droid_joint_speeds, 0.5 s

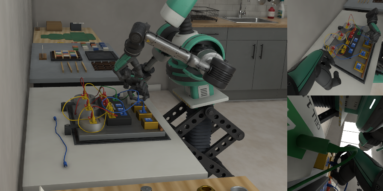R joints 35 36 -45 127 98 -67 -117, 304 74 84, 26 80 -54, -93 36 8, 0, tips 17 35 106, 20 56 109, 7 45 63, -10 43 56, -22 42 51. L joints 91 84 -55 97 119 -100 -10, 401 368 261, -42 -13 -90, -73 63 25, 12, tips 17 -28 106, 18 -66 107, 7 -44 74, -10 -40 66, -21 -39 60. Torso joints 195. Base. Camera 763 1915 680, -24 -93 -29, -97 24 4

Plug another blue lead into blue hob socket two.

[-0.01, -0.05, -0.03, -0.13, 0.08, -0.04, 0.02, 1.00, 0.006, 0.031, -0.026, 0.007, -0.025, -0.027, 0.000, 0.000, 0.000, -0.002, 0.000, 0.001, -0.001, 0.000, 0.000, 0.00, 0.00, 0.00, 0.00, 0.00, 0.00, 0.00, 0.88, 0.000, 0.000, 0.000, 0.000, 0.000, 0.000, 0.000, 0.000, 0.000, 0.000, 0.000, 0.000, 0.000, 0.000, 0.000, 0.000, 0.000, 0.000, 0.000]
